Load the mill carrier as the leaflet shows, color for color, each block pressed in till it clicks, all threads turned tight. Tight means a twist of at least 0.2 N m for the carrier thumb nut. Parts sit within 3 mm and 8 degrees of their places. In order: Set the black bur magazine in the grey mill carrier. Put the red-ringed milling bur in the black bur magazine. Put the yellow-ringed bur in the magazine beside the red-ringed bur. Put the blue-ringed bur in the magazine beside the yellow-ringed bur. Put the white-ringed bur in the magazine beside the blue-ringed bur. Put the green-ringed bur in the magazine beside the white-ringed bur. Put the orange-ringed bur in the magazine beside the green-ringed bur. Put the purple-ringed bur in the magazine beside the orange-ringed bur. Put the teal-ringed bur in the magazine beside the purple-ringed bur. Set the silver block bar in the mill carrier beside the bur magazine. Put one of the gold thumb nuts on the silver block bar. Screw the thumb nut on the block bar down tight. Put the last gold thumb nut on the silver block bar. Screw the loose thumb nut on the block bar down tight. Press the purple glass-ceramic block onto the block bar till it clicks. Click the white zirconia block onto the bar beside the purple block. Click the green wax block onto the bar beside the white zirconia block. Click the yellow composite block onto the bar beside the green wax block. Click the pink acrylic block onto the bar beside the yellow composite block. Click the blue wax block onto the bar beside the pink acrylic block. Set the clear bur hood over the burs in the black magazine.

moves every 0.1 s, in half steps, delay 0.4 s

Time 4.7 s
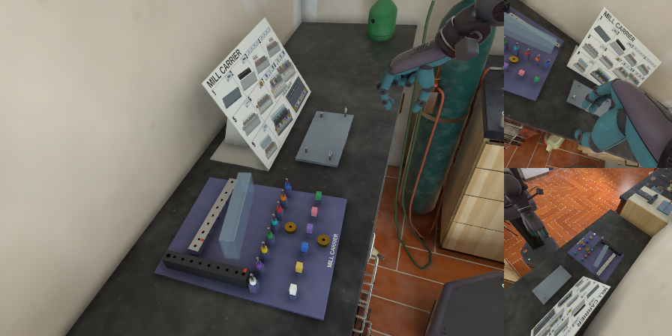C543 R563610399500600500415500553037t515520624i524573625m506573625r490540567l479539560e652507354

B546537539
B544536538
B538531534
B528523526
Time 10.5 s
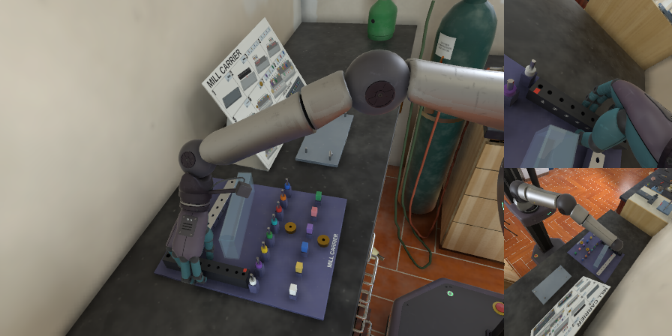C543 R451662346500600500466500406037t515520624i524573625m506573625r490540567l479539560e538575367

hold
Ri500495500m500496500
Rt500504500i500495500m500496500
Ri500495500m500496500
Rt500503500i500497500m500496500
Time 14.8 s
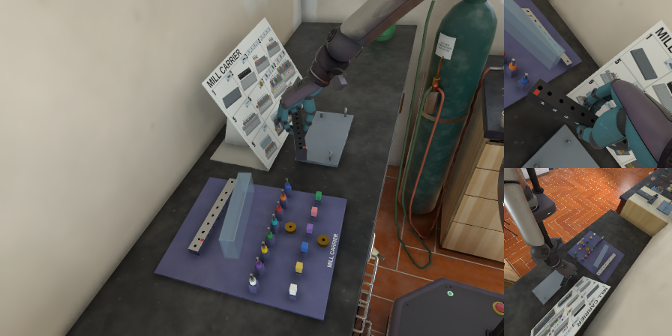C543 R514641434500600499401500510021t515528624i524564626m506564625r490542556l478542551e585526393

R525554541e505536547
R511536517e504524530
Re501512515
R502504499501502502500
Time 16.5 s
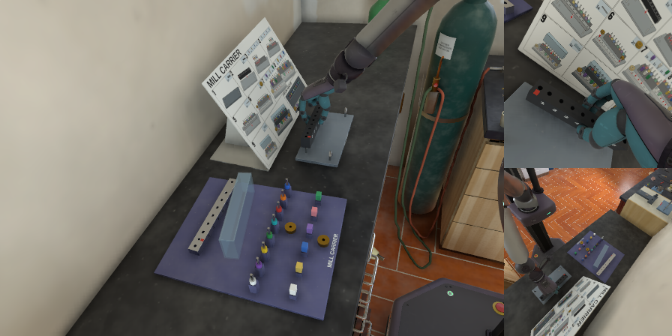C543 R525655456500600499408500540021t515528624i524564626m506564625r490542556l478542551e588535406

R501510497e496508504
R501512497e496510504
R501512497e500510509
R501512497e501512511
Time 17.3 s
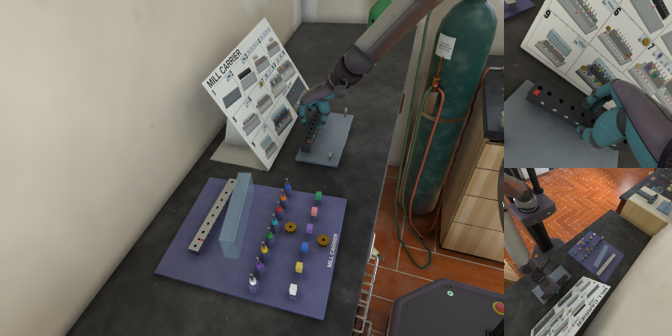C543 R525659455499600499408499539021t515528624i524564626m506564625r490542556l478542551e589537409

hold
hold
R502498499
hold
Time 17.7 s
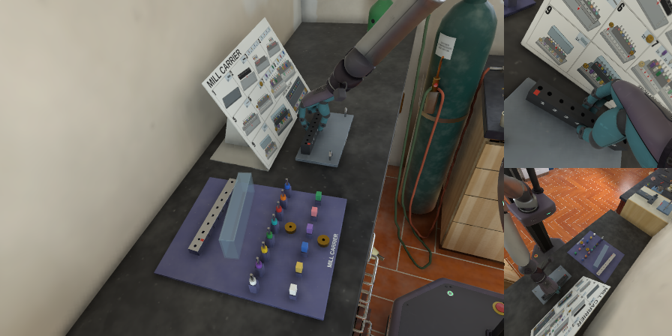C543 R525660456499600499408499539021t515528624i524564625m506564625r490542556l478542551e589538410

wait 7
Rt501512497i499494498m500495498
Rt500501500i500499500m500499500
Rt500498500i500502500m500502500
Rt500496500i500504500m500504500
Rt500493500i500509500m500508500r500499502l500499501
Ri500507500r500499504
Rt500497500l501498505
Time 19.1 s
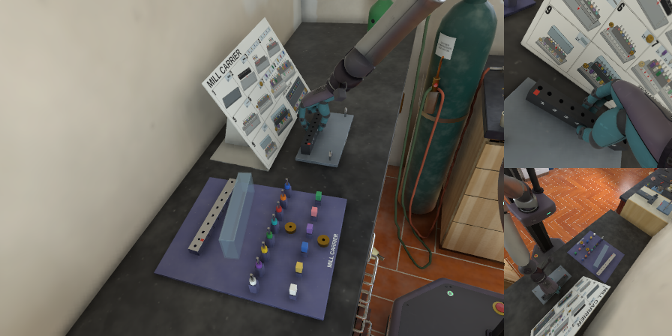C543 R525660456499600499408499539024t515526624i524565626m506565625r490542556l478542551e589538410

Rr500499506l500499504
R500492496m501500500
R498480492r500499504l500500502
R495466485r500500502
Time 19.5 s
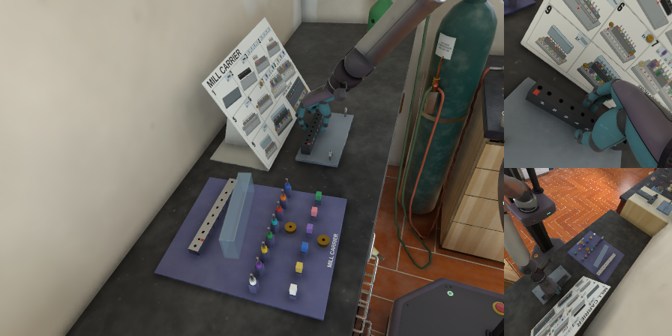C543 R525660456499600499408499539038t515520624i524573626m506573625r490541560l478540553e589538410

R490458476r500500502l501500502
R488462472
R491474478l500500502
hold
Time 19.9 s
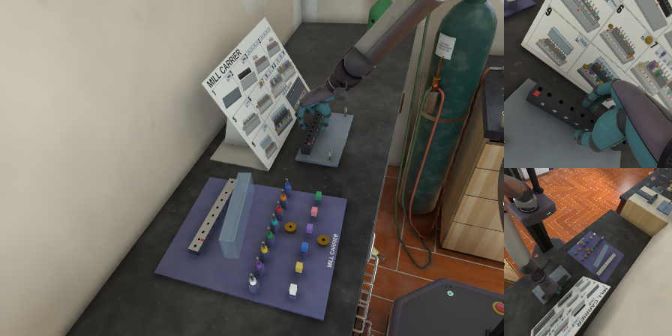C543 R525658455499600499408499539038t515520624i524573626m507573625r490540565l478540557e589537409

hold
hold
R502498499
hold
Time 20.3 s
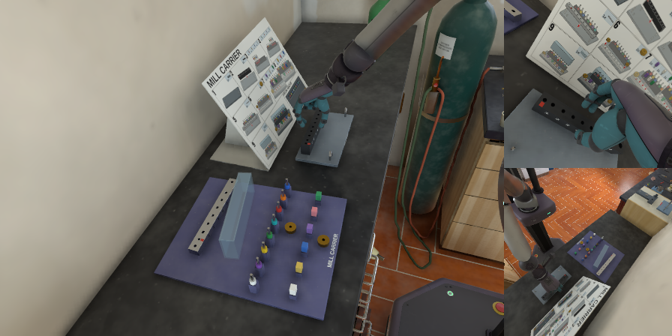C543 R523654452499600499408499539038t515520624i524573626m507573625r490540566l478540559e588533404

hold
hold
R499498498
hold
hold
R501500497
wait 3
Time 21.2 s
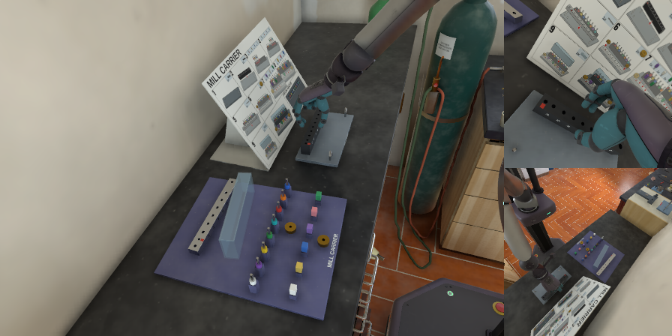C543 R523654451499600499408499539038t515520624i524573626m507573625r490540566l478540560e588533404

hold
Rt500497501i499504501m499497498
Rt500488502i497514502m498484489
Rt500477501i496522501m499474471
Rt501474498i495525497m500478462
Rt500481497i494517496m501488468
Rm501497483
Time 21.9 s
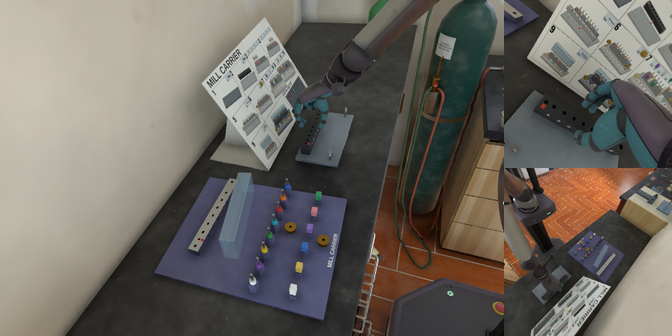C543 R523654451499600499408499539043t515515626i523580627m505566621r490540566l478540560e588533404

Rt500496499m501498493
Rm500500495
R501496497t500504501i500496501
R496480487t500512502i500489502
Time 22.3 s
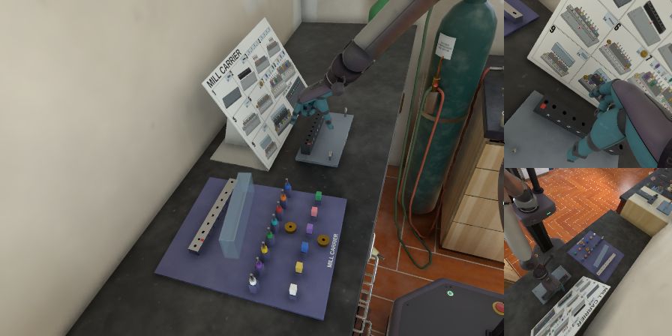C543 R523654451499600499408499539070t515489623i516605624m506543580r490540566l478540560e588533404

R489464470t500514501i500487501
R476456434t500512500i500487500
R463458400500498500500t500509500i500489500
R452468372t500511500i500488500
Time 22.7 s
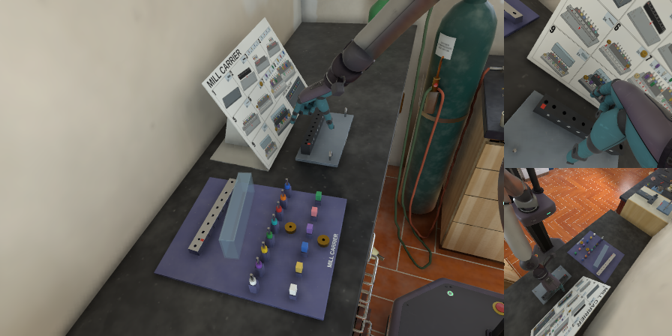C543 R523653451499600499408499539063t515494624i515600625m506544575r490540566l478540560e588533404

R445478358499496498500t500511500i500488500
R445484353t500510500i500488500
R444488351501496497500t500509500i500488500
R444488352t500509500i500495500e494490474
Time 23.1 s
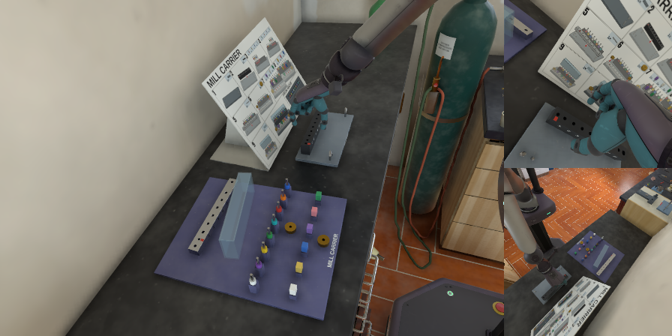C543 R518647439499600499408499538040t515509625i515583626m506544575r490540566l478540560e587527396

R444488352t500510500i500494500e490494480
R446490351500496500500t500503499i500494499m500500499e482498478
R446492351t500503500i500497500e470500466
R444498352500496500500t500506499i500495499r500500499e459506462
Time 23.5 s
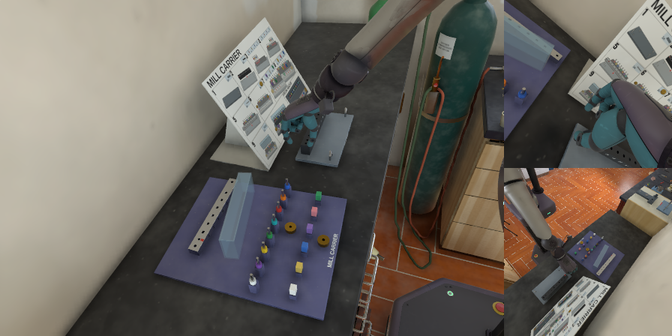C543 R508645416499600500407500537020t515521625i515569626m506543575r490540566l478540560e585523389

R446506357t500502500i499500500m500500501r499500500e449514465
R456526385500498500500r499500500
R471540420r500500501
R485538456i500501500r501500500
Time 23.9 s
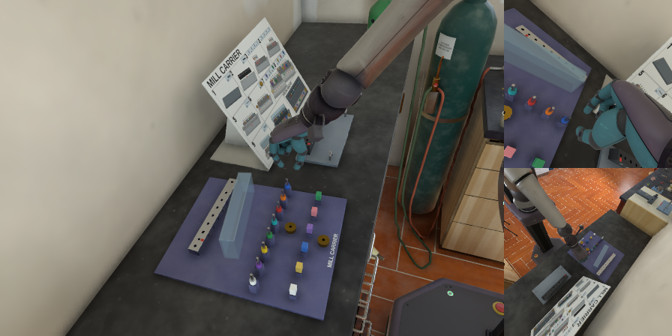C543 R499644394500600500406500535011t515528624i516565625m506543574r490540566l478540560e582523385

R495524480
hold
R502502499
hold
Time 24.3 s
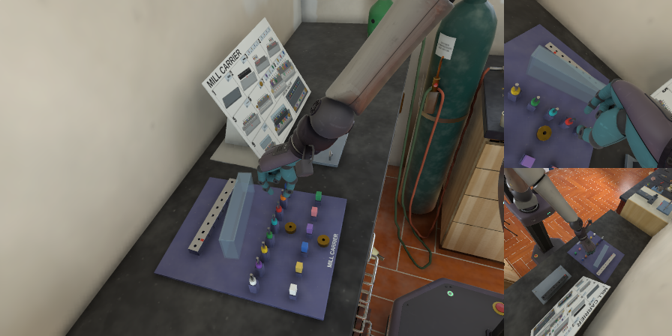C543 R494648379500600500406500534011t515528624i515565625m506543575r490540566l478540560e574527382

hold
hold
hold
R504500503
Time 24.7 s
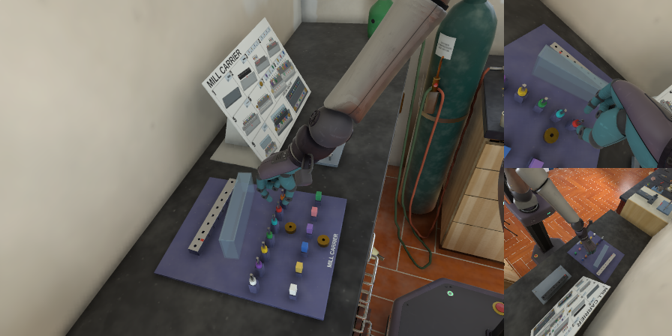C543 R493650378500600500406500534012t515528624i515566625m506543575r490540566l478540560e573528383

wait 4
R505508502
R506518504500498500500
R506530504
R504536503
R503534501
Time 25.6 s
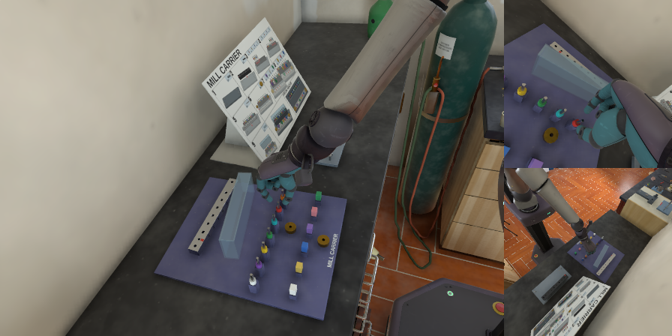C543 R493650378500600500406500534012t515528624i515566625m506543575r490540566l478540560e573528383

R502528499
hold
R503508501
hold
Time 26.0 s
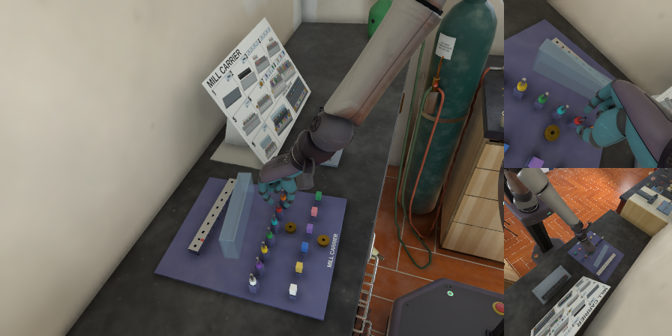C543 R494655379500600500406500534012t515528624i515566625m506543575r490540566l478540560e571532387

hold
hold
Rt500505500i500496500
hold
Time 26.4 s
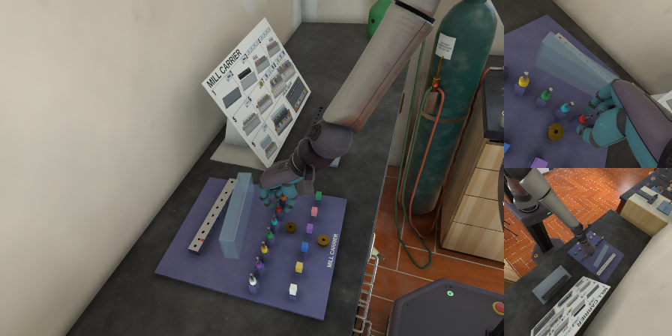C543 R494657379500600500406500533012t515528624i515566625m506543575r490540566l478540560e570534388

Rt500505500i500496500
Rt500505500i500496500
Rt500504500i500496500
Rt500505500i501495500
Rt500502499i500498499
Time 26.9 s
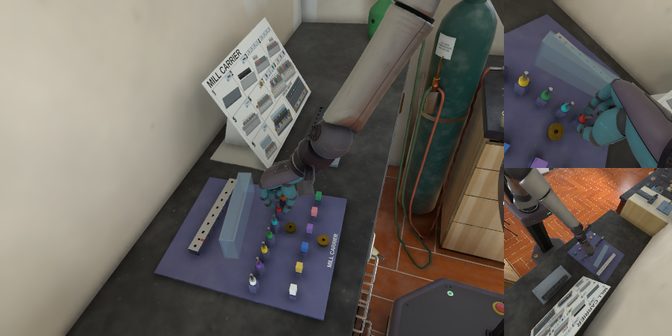C543 R494658379500600500406500534006t515532624i515562625m506543575r490540566l478540560e570534388

Rt501507498i501494498m500500498r500500498l501500498
R502496499t501509497i501491497m500500497r500500497
R502480499t501509497m500500497l501500497
R503458501t501510497i502490497m500500497r500500497
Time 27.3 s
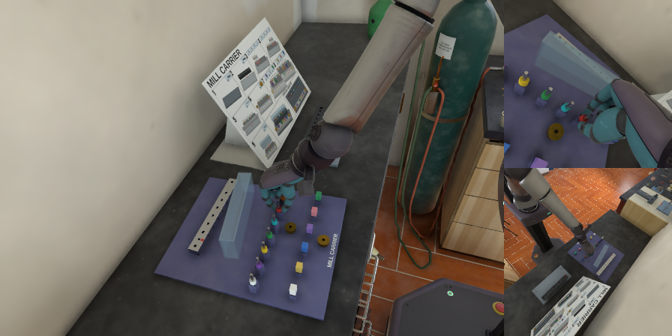C543 R494658379500600500406500534001t515535625i516560626m506543575r490540566l478540560e570534388

R504438503m500500497r500500497l500500498
R510426506t501510497m500500497r500500497l500500498e541446457
R534426523500502500500t501511497m500500497r500500497l500500498e559444466
R563434549m500500497l500501498
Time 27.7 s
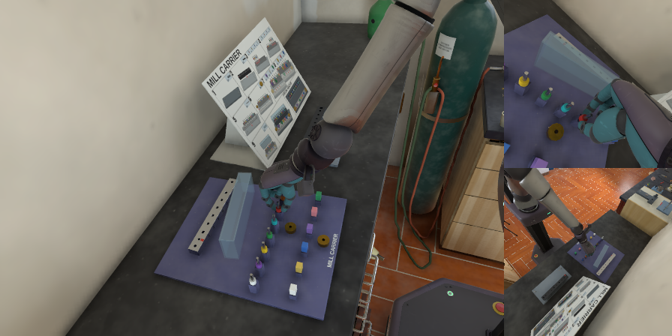C543 R494657378500600500406500534000t515536624i516559625m506544572r491540563l479540557e571532387

R581452578500504500500i501489496m500500497r499501497l500501498
R586470600t501511496m500500497l500501498
R578484620500504500500m500500497l500501498
R565490631t501512496r500501499
